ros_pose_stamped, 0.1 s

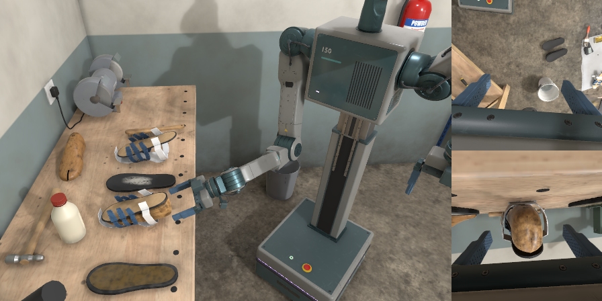R 709 -265 64, 77 -56 -31, 59 81 -1, 110. L 450 380 312, 0 0 -100, 0 100 0, 110. Camera 1165 358 856, -60 -52 -61, -66 75 0
right_pose: {position: {x: 0.7086, y: -0.2650, z: 0.0636}, orientation: {x: 0.249, y: 0.772, z: -0.183, w: 0.556}}
right_gripper: {position: 0.1100}
left_pose: {position: {x: 0.4499, y: 0.3795, z: 0.3123}, orientation: {x: 0.000, y: -1.000, z: 0.000, w: 0.001}}
left_gripper: {position: 0.1100}

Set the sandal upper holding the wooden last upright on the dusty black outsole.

right_pose: {position: {x: 0.7163, y: -0.2700, z: 0.0660}, orientation: {x: 0.256, y: 0.769, z: -0.189, w: 0.554}}
left_pose: {position: {x: 0.4501, y: 0.3795, z: 0.3122}, orientation: {x: 0.000, y: -1.000, z: 0.000, w: 0.000}}
